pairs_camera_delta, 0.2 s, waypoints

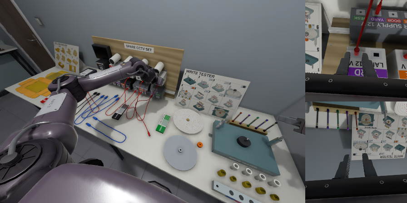R 532 71 405, 12 -14 98, -99 -12 11, 26. L 39 -130 729, 30 2 95, -90 -32 29, 25. Base. Head 24 46. Camera 658, 0 -69 -72

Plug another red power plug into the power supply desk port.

R: position x=+0 y=+0 z=+0 | L: position x=-6 y=+9 z=-16 rotation rx=+0.5 ry=+4.8 rz=+5.1
